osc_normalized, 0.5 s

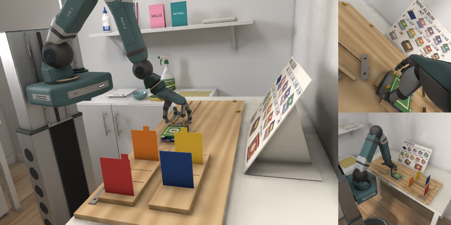R 474 167 61, -3 4 -100, 96 28 -2, 49, tips 14 5 123, 15 95 124, 6 44 67. Base. Camera 992 -650 414, -53 79 -31, 84 53 -9

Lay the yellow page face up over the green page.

[0.361, -0.472, 0.200, -0.156, -0.077, -0.056, -0.28, 0.009, -0.033, 0.003, 0.005, 0.018, 0.002, 0.000, 0.000, 0.031, 0.000, 0.000, 0.000]
